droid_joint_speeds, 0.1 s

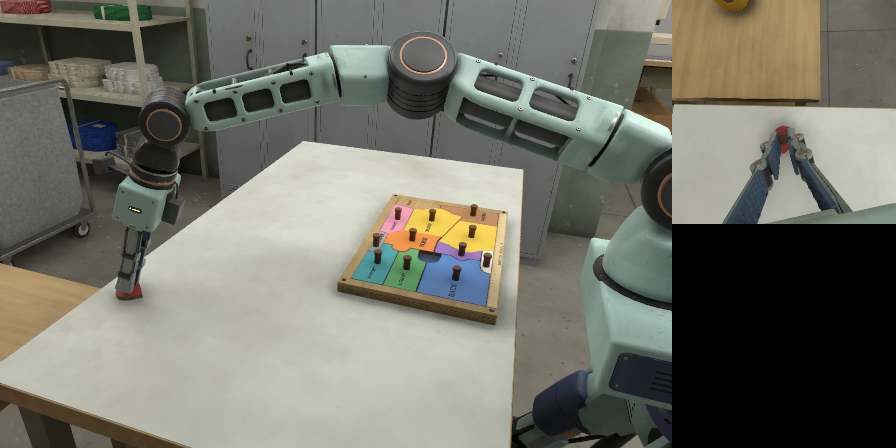R joints 7 72 52 47 -55 58 14, 785 157 885, 33 9 -94, 29 -96 0, 13. Torso joints 337. Base. Camera 249 699 1335, 29 -84 -45, -94 -34 2

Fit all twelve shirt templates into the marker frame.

[0.00, -0.07, 0.01, -0.01, 0.04, 0.07, -0.02, 1.00, 0.000, 0.000, 0.000, 0.00]
